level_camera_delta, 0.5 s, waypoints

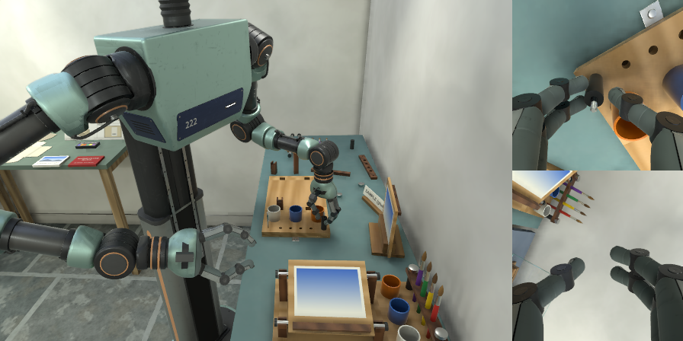R -47 456 505, 97 19 15, 9 -85 51, 26, tips 0 -22 146, 12 21 147, -12 21 147. L 182 699 927, 2 100 -2, -78 3 63, 20, tips 0 20 145, 12 -17 147, -12 -18 147. Base. Camera 767, -3 48 88, 100 6 0

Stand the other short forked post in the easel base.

R500500500500500500501t500500500i500500500m500500500 L500490501500500500504t500502500i500498499m500498500 B500500500
